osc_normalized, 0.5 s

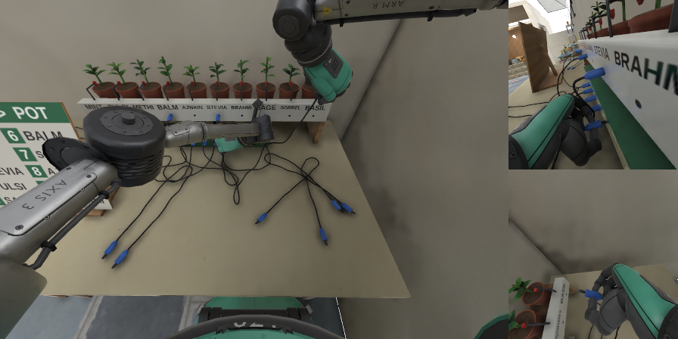R 563 -160 284, 65 -1 -76, -33 -90 -27, 2, tips 17 34 106, 19 57 108, 7 45 63, -10 43 56, -22 42 50. L 635 111 31, 41 19 -89, 3 -98 -19, 2, tips 17 -34 106, 18 -57 109, 7 -45 63, -10 -44 55, -22 -42 50. Base. Head 0 43. Camera 137 0 489, 64 0 -77, 0 -100 0

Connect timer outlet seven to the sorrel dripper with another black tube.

[0.000, 0.000, 0.000, 0.000, 0.000, 0.000, 1.00, 0.000, 0.000, 0.000, 0.000, 0.000, 0.000, 0.000, 0.000, 0.000, 0.000, 0.000, 0.000, 0.000, 0.000, 0.000, 0.009, -0.014, 0.007, 0.000, 0.000, 0.000, 1.00, 0.006, -0.024, -0.011, 0.009, 0.023, -0.018, 0.000, 0.000, 0.000, -0.006, 0.007, 0.000, 0.000, 0.000, 0.000, 0.000, 0.000, 0.000, 0.000, 0.000]
